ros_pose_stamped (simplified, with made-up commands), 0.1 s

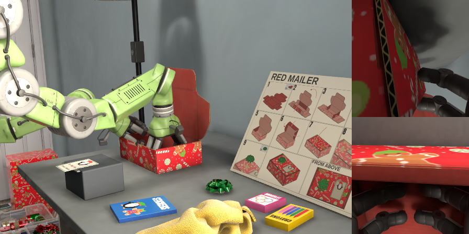R 565 -36 768, 10 11 -99, -99 -6 -11, 15, tips 18 -12 131, 18 19 134, -18 12 131, -18 -12 130. L 578 117 812, 84 -4 -54, 19 96 22, 10, tips 18 15 130, 18 -10 128, -18 0 125, -18 13 125. Base. Camera -95 -1250 1169, 49 85 -19, 86 -50 -5
right_pose: {position: {x: 0.5655, y: -0.0363, z: 0.7675}, orientation: {x: -0.728, y: 0.682, z: 0.001, w: 0.076}}
right_gripper: {position: 0.0147}
right_thumb: {thumb_x: 0.0183, thumb_y: -0.0118, thumb_z: 0.1306}
right_index: {index_x: 0.0184, index_y: 0.0188, index_z: 0.1336}
right_middle: {middle_x: -0.0184, middle_y: 0.0117, middle_z: 0.1305}
right_ring: {ring_x: -0.0184, ring_y: -0.0120, ring_z: 0.1303}
left_pose: {position: {x: 0.5776, y: 0.1174, z: 0.8122}, orientation: {x: 0.139, y: 0.868, z: 0.053, w: 0.474}}
left_gripper: {position: 0.0100}
left_thumb: {thumb_x: 0.0181, thumb_y: 0.0155, thumb_z: 0.1302}
left_index: {index_x: 0.0184, index_y: -0.0105, index_z: 0.1283}
left_middle: {middle_x: -0.0184, middle_y: 0.0003, middle_z: 0.1253}
left_ring: {ring_x: -0.0184, ring_y: 0.0127, ring_z: 0.1253}
base: {forward: 0.0000, left: 0.0000, turn_left: 0.000}

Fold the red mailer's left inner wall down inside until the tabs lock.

right_pose: {position: {x: 0.5621, y: -0.0394, z: 0.7678}, orientation: {x: -0.724, y: 0.684, z: 0.053, w: 0.072}}
right_gripper: {position: 0.0329}
right_index: {index_x: 0.0184, index_y: 0.0358, index_z: 0.1406}
right_middle: {middle_x: -0.0184, middle_y: 0.0124, middle_z: 0.1306}
right_ring: {ring_x: -0.0184, ring_y: -0.0114, ring_z: 0.1304}
left_pose: {position: {x: 0.5785, y: 0.1187, z: 0.8067}, orientation: {x: 0.137, y: 0.864, z: 0.052, w: 0.482}}
left_gripper: {position: 0.0153}
left_thumb: {thumb_x: 0.0181, thumb_y: 0.0185, thumb_z: 0.1302}
left_index: {index_x: 0.0184, index_y: -0.0135, index_z: 0.1293}
left_middle: {middle_x: -0.0184, middle_y: -0.0027, middle_z: 0.1273}
left_ring: {ring_x: -0.0184, ring_y: 0.0149, ring_z: 0.1267}
